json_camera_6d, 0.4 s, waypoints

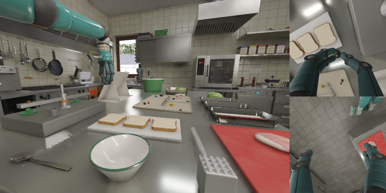R 519 -176 -253, 0 99 17, -71 -12 70, 126, tips 0 -75 146, 12 74 147, -12 74 147. L -199 -79 612, 5 99 13, -74 -5 67, 11, tips 0 15 146, 12 -14 147, -12 -13 147. Base. Head 45 10. Camera 227, 0 -98 -17
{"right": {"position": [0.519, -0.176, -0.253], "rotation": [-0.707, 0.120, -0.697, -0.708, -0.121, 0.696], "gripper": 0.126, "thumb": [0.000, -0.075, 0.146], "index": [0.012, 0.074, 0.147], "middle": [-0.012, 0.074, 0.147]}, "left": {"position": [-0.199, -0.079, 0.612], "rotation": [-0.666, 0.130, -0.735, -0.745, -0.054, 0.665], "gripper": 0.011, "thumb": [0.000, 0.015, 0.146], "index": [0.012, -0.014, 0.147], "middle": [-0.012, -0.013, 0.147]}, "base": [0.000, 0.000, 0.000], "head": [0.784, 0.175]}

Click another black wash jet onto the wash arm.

{"right": {"position": [0.519, -0.176, -0.253], "rotation": [-0.706, 0.119, -0.698, -0.708, -0.121, 0.696], "gripper": 0.126, "thumb": [0.000, -0.075, 0.146], "index": [0.012, 0.074, 0.147], "middle": [-0.012, 0.074, 0.147]}, "left": {"position": [-0.199, -0.079, 0.612], "rotation": [-0.666, 0.130, -0.735, -0.745, -0.054, 0.665], "gripper": 0.000, "thumb": [0.000, 0.009, 0.143], "index": [0.012, -0.008, 0.145], "middle": [-0.012, -0.008, 0.145]}, "base": [-0.029, 0.065, -0.013], "head": [0.784, 0.175]}
